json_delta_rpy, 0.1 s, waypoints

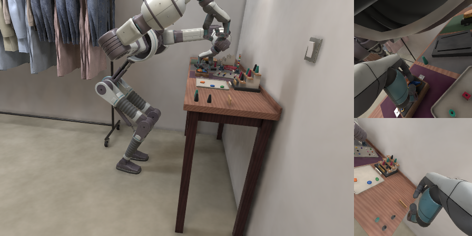R 612 -582 1171, 1 1 -100, 91 42 1, 8, tips 24 37 133, 26 78 135, 9 54 92. L 524 24 914, -5 8 -100, 92 -39 -8, 3, tips 24 -42 133, 27 -74 135, 9 -55 80. Camera 673 -1746 1270, -16 91 -39, 97 21 9

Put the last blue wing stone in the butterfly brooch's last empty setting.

{"right": {"position": {"x": 0.2, "y": -0.3, "z": -0.5}, "thumb": {"thumb_x": -0.2, "thumb_y": -0.6, "thumb_z": 0.7}, "index": {"index_x": 0.3, "index_y": 0.2, "index_z": 0.9}, "middle": {"middle_x": 0.0, "middle_y": 0.0, "middle_z": 0.1}}, "left": {"position": {"x": 0.1, "y": -0.1, "z": -0.6}, "rotation": {"roll": 0.0, "pitch": -0.1, "yaw": 0.0}, "grip": 0.06, "thumb": {"thumb_x": -0.1, "thumb_y": 2.5, "thumb_z": 0.0}, "index": {"index_x": -0.8, "index_y": -4.7, "index_z": 0.5}, "middle": {"middle_x": 0.0, "middle_y": 0.4, "middle_z": 0.7}}}
